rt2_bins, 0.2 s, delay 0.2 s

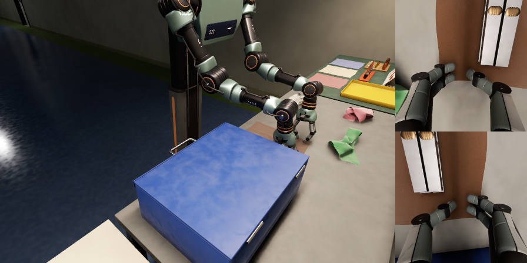R 559 -104 838, 8 17 -98, 100 -1 8, 18, tips 0 -17 145, 12 19 146, -12 17 147. L 560 98 838, 8 -18 -98, -100 -1 -8, 19, tips 0 18 144, 12 -19 146, -12 -19 146. Base. Camera 798 -929 1458, -56 64 -54, 75 66 0

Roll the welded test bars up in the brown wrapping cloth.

0 128 128 128 128 128 128 242 128 131 127 128 126 128 128 126 128 128 128 128 128 128 128 238 128 126 128 128 130 128 128 130 128 128 128 128
